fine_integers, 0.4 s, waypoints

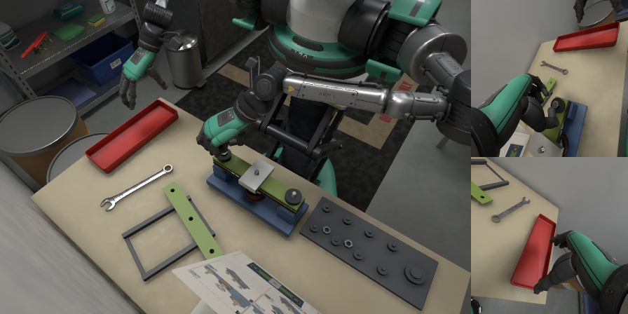R 404 -341 956, 0 2 -100, 98 -19 -1, 96, tips 15 -12 123, 21 106 124, 4 106 125, -13 107 122, -28 104 102. L 445 -24 981, -1 0 -100, -71 71 1, 16, tips 17 -25 106, 17 -68 108, 6 -43 74, -10 -40 66, -21 -39 59. Base. Camera 772 282 1542, -46 -38 -80, -60 80 -3
40406,-34096,95559,-24114,-19923,-124,9600,1497,-1203,12307,2110,10565,12424,396,10633,12532,-1253,10668,12163,-2814,10436,10223,44511,-2377,98096,11956,-28958,-54,1585,1744,-2505,10587,1705,-6836,10776,599,-4344,7419,-1016,-4003,6570,-2116,-3910,5919,0,0,0

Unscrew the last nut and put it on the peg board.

40389,-34078,95572,-24115,-19924,-124,9600,1492,-1201,12307,2112,10562,12425,393,10631,12533,-1256,10666,12164,-2815,10434,10224,44624,-2153,95327,15618,-27244,-57,1591,1739,-2513,10580,1697,-6808,10773,572,-4376,7404,-1022,-3994,6571,-2169,-3881,5836,14,2,1
